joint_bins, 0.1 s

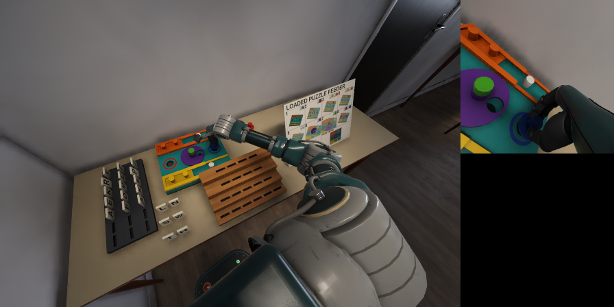R joints 26 48 -38 96 28 -62 43, 574 -265 73, 0 -1 -100, 99 -13 0, 12, tips 15 32 124, 24 58 126, 6 60 125, -10 43 56, -22 41 51. Torso joints 764. Base. Head -34 54. Camera 113 -45 695, 48 -33 -82, -57 -82 0

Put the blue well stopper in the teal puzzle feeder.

128 128 128 128 128 128 128 1 128 128 128 128 128 128 128 128 128 128 128 128 128 128 128 128 128 128 128 128 128
